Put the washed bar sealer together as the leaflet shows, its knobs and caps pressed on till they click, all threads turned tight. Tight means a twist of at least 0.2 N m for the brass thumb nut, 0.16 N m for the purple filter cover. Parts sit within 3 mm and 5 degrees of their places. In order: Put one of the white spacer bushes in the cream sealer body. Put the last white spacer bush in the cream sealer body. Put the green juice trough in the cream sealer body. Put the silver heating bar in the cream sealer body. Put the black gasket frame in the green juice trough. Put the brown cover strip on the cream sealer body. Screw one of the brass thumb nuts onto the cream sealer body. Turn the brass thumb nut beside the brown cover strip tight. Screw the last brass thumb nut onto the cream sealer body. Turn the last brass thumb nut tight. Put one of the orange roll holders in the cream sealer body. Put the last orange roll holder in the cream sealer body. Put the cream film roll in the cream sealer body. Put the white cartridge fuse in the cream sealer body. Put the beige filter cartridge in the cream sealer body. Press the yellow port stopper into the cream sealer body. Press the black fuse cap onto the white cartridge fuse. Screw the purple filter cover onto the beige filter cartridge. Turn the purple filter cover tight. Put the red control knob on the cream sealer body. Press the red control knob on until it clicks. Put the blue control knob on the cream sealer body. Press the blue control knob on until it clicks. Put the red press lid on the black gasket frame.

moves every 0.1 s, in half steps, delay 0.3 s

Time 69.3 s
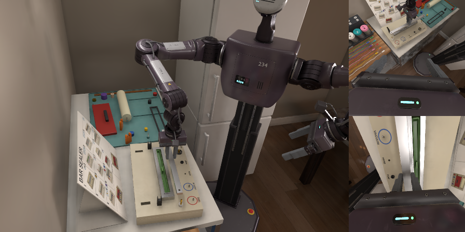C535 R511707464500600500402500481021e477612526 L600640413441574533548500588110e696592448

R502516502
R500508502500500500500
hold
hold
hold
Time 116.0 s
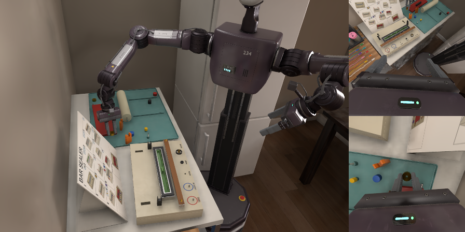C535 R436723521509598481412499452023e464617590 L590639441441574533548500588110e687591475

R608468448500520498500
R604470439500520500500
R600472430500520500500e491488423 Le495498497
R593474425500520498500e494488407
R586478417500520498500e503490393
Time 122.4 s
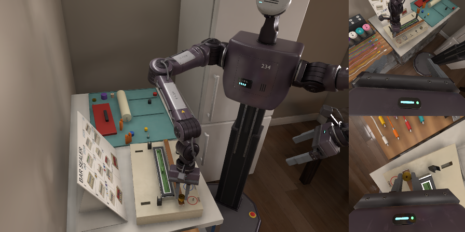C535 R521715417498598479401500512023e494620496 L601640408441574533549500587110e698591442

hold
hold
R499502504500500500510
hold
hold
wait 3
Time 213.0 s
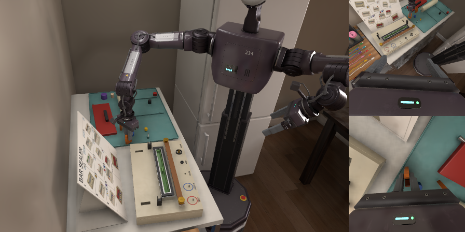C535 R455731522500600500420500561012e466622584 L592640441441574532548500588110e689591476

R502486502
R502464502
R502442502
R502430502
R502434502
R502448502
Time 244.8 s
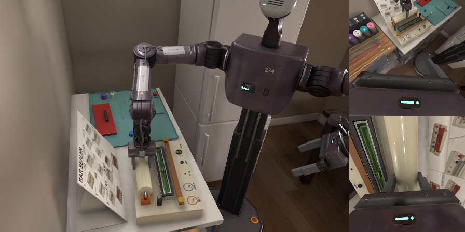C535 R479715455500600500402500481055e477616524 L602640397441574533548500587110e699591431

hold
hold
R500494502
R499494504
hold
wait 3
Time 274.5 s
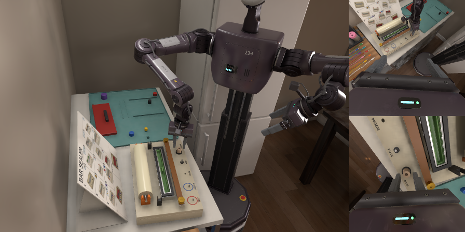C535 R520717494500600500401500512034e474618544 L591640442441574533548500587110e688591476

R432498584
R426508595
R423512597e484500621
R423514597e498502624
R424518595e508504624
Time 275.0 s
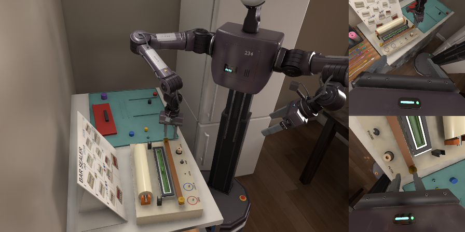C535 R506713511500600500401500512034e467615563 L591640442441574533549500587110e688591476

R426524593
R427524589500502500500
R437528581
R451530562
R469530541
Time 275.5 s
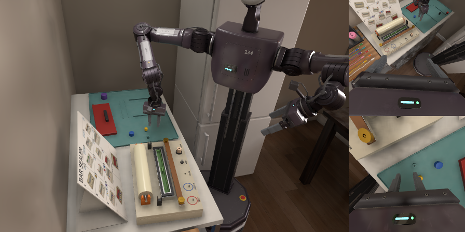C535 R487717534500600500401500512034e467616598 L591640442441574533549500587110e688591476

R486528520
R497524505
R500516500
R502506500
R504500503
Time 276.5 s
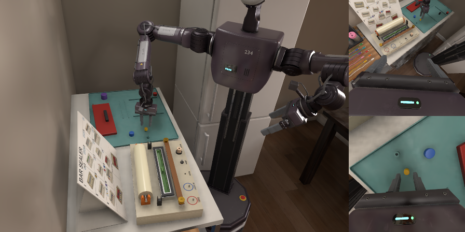C535 R475728549500600500401500512034e472617611 L591640442441574533548500587110e688591475

R502500498
hold
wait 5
R502514502
R502528502500498500500
R502532502
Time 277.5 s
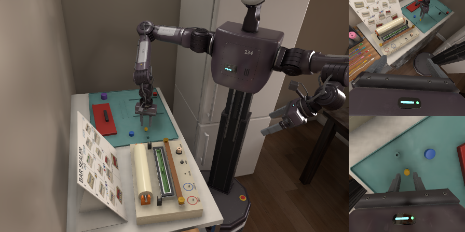C535 R475728548500600500401500512034e471617610 L591640442441574533549500587110e688591475

R502528502
R500514502
R502502502
hold
hold
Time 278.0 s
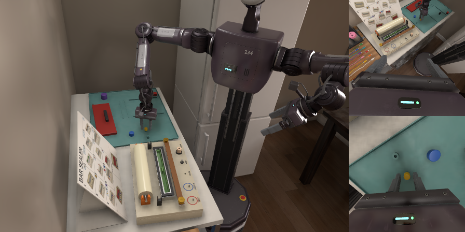C535 R475735549500600500401500511034e470618607 L591640442441574533548500587110e688591475

R502500500500500500475
hold
hold
hold
hold
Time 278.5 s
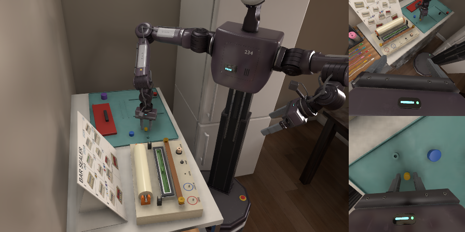C535 R475735549500600500401500511034e470618606 L591640442441574533548500587110e688591475

hold
R502494502
R502476500
R502458498
R508448489
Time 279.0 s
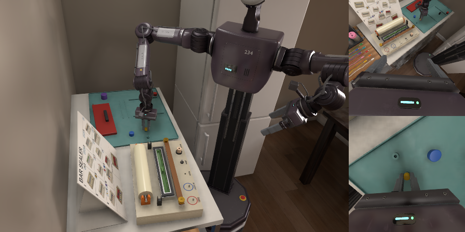C535 R475735549500600500401500511016e470618606 L591640442441574533549500587110e688591475

R517448477
R527448458
R537450438
R546456424
R552462413
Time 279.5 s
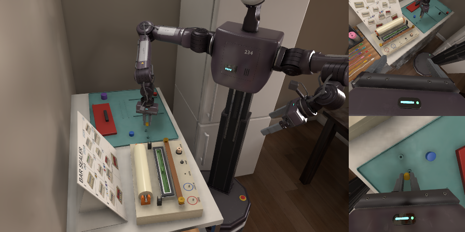C535 R478723545500600500401500512016e471617609 L591639442441574533549500587110e688591475

R558470404
R561478398e490492369
R564482397e503492364
R564484395e515494366
R564488395
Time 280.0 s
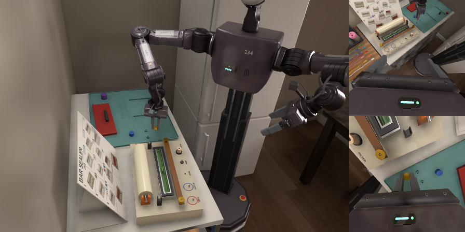C535 R491713521500600500401500511016e465617587 L591640442441574533548500587110e688591475

R562488392
R564492395e550488382
R564494395e560482386
R559500398e566494397
R555508407
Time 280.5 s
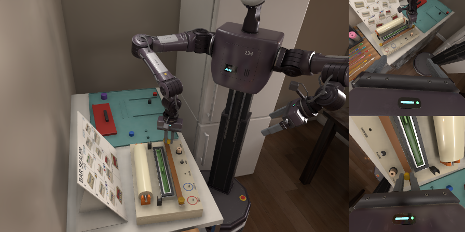C535 R507710494500600501401500512016e470616552 L591640442441574533548500587110e688591476

R548514424
R536518442
R522526460
R515530476
R506530489
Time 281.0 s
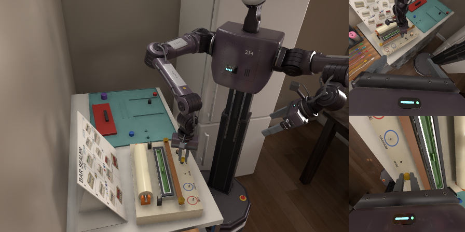C535 R523711467500600501401500512016e488615526 L592640441441574533548500587110e688591476

R502528498
R500520502
R500512502
R499504504
hold
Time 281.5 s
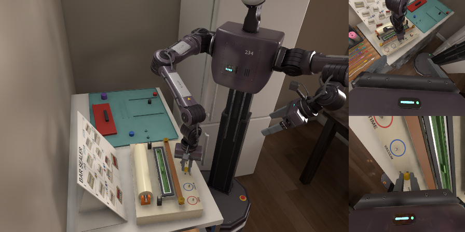C535 R527720459500600500401500511016e496620520 L591640442441574533549500587110e688591476

R499498504500502500500
hold
hold
hold
hold
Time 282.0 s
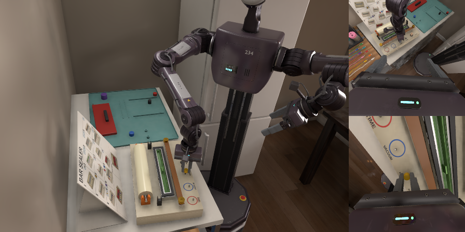C535 R527721459500600500401500512016e496622520 L591640442441574533549500587110e688591476

R497498505
hold
hold
R499498504
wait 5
R499506504
R499512504498498500500
R499514504
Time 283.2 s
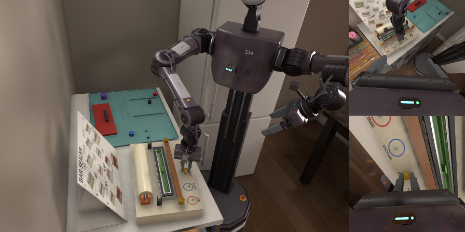C535 R527721460500600500401500512016e496622520 L591640442441574533549500587110e688591476

R499514504
hold
hold
hold
R499506504
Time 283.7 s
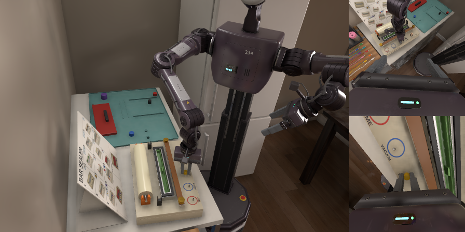C535 R527724460500600500401500511016e496623520 L591640442441574533548500587110e688591476

R499512504
R499518504e512506490
R499522504
hold
hold
hold
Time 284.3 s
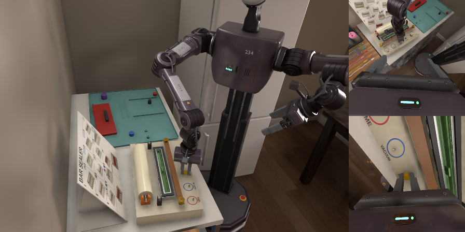C535 R527725460500600499401500512016e496623520 L592640442441574533549500587110e688591476

R499510504
R499500504
R501498504
R501496504
hold
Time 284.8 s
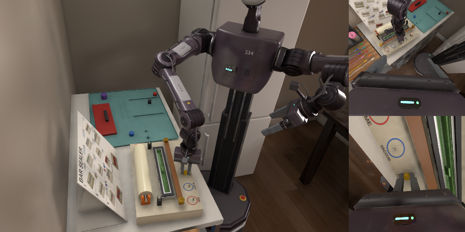C535 R527725460500600500401500511016e497623519 L591640442441574533549500587110e688591475

hold
hold
hold
R501496504500500500523
hold
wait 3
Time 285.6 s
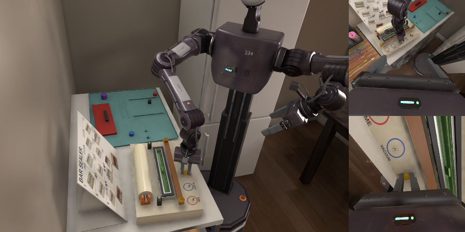C535 R527725460500600500401500511016e496623520 L591640442441574533548500587110e688591476

R497498504
hold
hold
R499484504
R499460504
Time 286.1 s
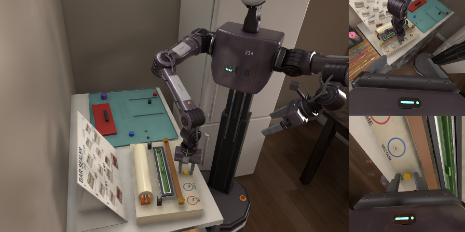C535 R527724460500600500401500511039e496623520 L591640442441574533548500587110e688591476

R497446505
R493452513
R480464529
R463474552
R442482574e439482559
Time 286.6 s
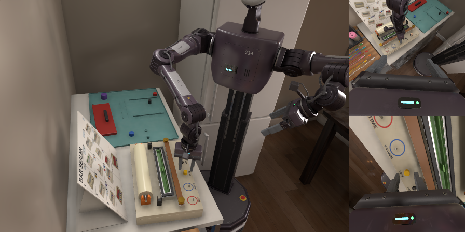C535 R527717460500600500401500511039e494619521 L591640442441574533549500587110e688591476

R430490592e434482576
R424494603e430488592
R423496607e439492600
R427498610e450494604
R433500611
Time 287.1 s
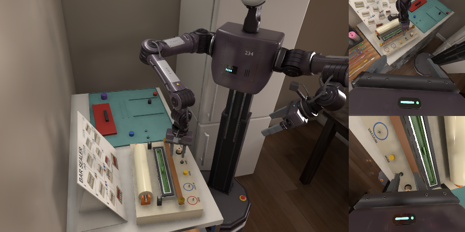C535 R515711475500600499401500512039e480614535 L591640442441574533549500587110e688591476

R438502614
R442502617
R445502620
R449504620
R453504621
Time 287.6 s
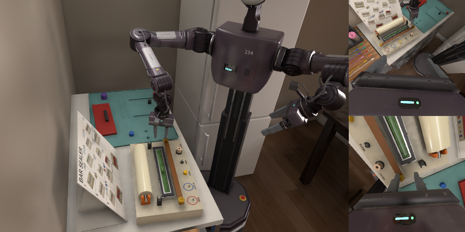C535 R495711505500600499401500511039e466613567 L591640442441574533549500587110e688591476

R459506624
R467508626
R473510625e568520628
R477510626e579510616
R479510626e588498601
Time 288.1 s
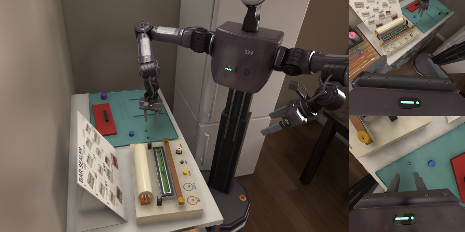C535 R481712538500600499401500511039e470616607 L591640442441574533549500587110e688591476

R480510629e596490593
R487510628e600488579
R492512629e597480564
R499514628e592478549
R503516627e577460532
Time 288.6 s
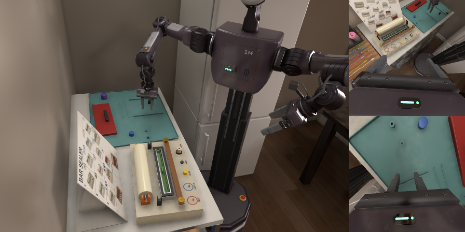C535 R475715573500600500401500511039e494617639 L591639442441574533549500587110e688591475

R506518624e547428511
R504520611e515420495
R502524590e495438487
R502526560e479464484
R502528529e469482483
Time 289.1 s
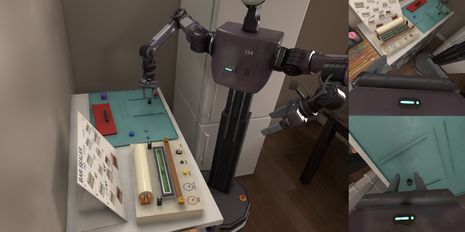C535 R474719605500600500401500512039e516606651 L591639442441574533548500587110e687591475

R502524513502502500500e470494486
R503516505
R502508500500500500500
R502502500
hold
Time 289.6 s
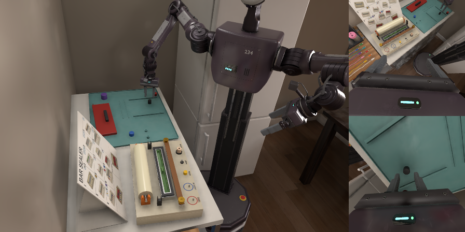C535 R474727623500600500401500512039e511596647 L591640442441574533548500587110e687591475

hold
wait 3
R504500499
hold
hold
hold
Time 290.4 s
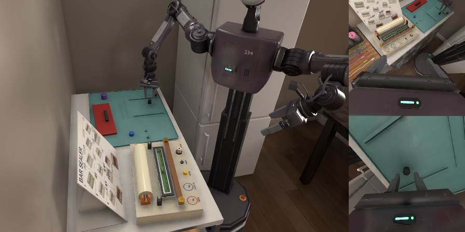C535 R474728623500600500401500512039e510597647 L591640442441574533548500587110e687591475

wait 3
R502518500
R502538500
R500542500
R500536502
R500520500
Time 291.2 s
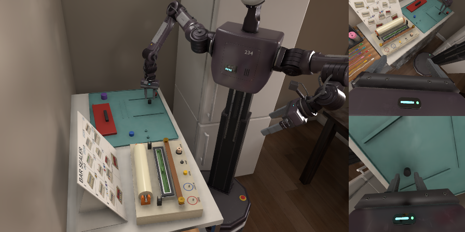C535 R475731622500600500401500512039e509598647 L591640442441574533548500587110e687591475

hold
hold
hold
hold
R502500502500500502474
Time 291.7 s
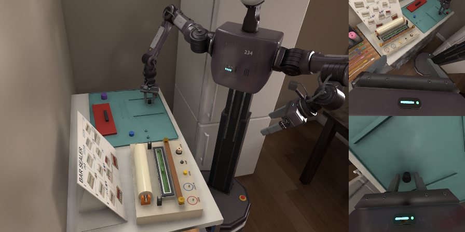C535 R474737622500600500401500512039e505603645 L591640442441574533549500587110e687591475

hold
hold
hold
hold
hold
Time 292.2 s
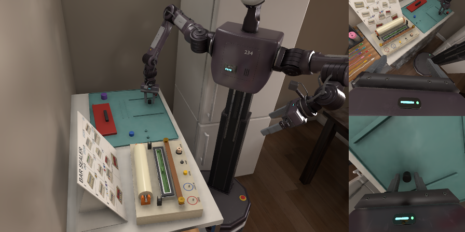C535 R475737622499600500401499512039e505602645 L591640442441574533548500587110e687591475

R502488500
R502468500
R501458494e521478506
R500458480e519484506
R500462461
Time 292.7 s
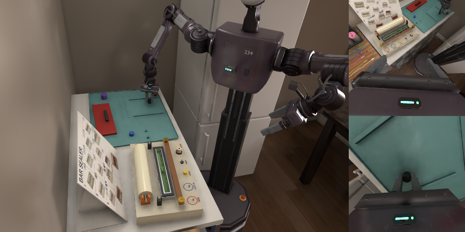C535 R474735622499600500401499512022e505602646 L591640442441574533548500587110e687591475

R500468441500498498500
R498472420
R497474404498496500500
R498478389e451526478
R501480382500496500500e439540469
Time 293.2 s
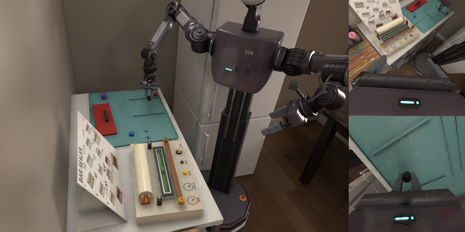C535 R474726614500600500401500511022e508598646 L591640442441574533548500587110e687591475

R506480379500496500500
R510482380500496500500
R516484379500496500500
R521484378500496500500
R526486379500496500500
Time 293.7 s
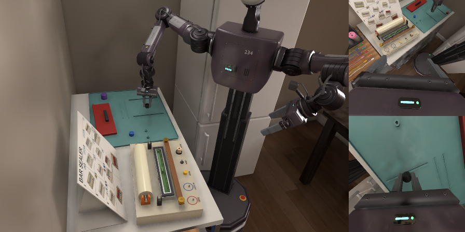C535 R474719580500600500400500508022e494605639 L591640442441574533548500587110e687591475

R532486382500496500500
R538486383498496500500
R544488384498496500500
R550490386500496500500e463530370
R555490387500496500500e474520364
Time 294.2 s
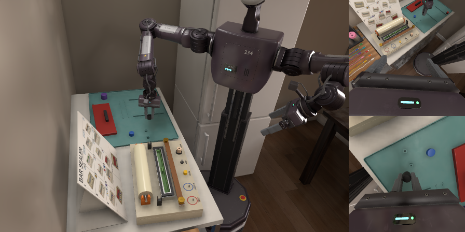C535 R480716549500600500400500504022e474615615 L591640442441574533548500587110e688591475

R561490390500496500500e489516361
R566492393500496500500e502498358
R570492396498496500500e514478360
R573492398498496500500e528470363
R574494405500496500500e540482371
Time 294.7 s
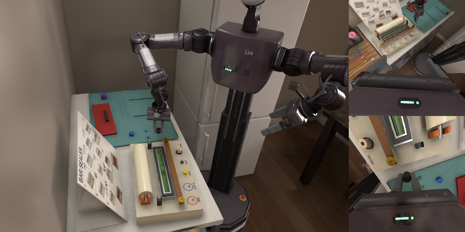C535 R495713514500600501400500500022e465622581 L591640442441574533548500587110e688591476

R573496413500496500500e550484386 Le493496496
R566500424498496500500e550488402
R553500437
R539504457498498500500
R526512473
